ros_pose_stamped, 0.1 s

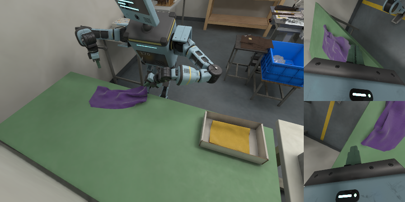R 445 -270 162, 0 -1 -100, 71 70 -1, 0. L 420 95 64, -1 -74 -67, -29 65 -71, 2. Base. Camera 1112 488 751, -60 -31 -73, -40 91 -5
right_pose: {position: {x: 0.4454, y: -0.2700, z: 0.1621}, orientation: {x: 0.386, y: 0.922, z: -0.006, w: 0.002}}
right_gripper: {position: 0.0000}
left_pose: {position: {x: 0.4198, y: 0.0953, z: 0.0640}, orientation: {x: 0.131, y: -0.905, z: 0.399, w: 0.064}}
left_gripper: {position: 0.0018}
base: {forward: 0.0000, left: 0.0000, turn_left: 0.000}

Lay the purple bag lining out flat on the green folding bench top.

left_pose: {position: {x: 0.4211, y: 0.0964, z: 0.1174}, orientation: {x: 0.261, y: -0.863, z: 0.411, w: 0.134}}
left_gripper: {position: 0.0000}
base: {forward: -0.0001, left: 0.0001, turn_left: 0.000}
